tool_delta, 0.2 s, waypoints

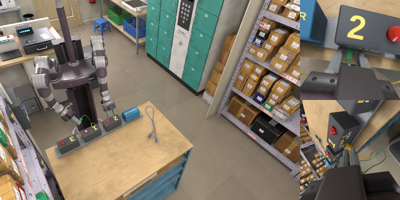R -483 1246 990, 69 71 -14, -70 71 11, 7. L -243 1311 1115, 29 86 -41, -81 -1 -58, 40. Base. Camera 1358, 4 70 71, 100 -5 0

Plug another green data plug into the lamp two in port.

R500500500500500500493 L500502480499500500500 B500500500
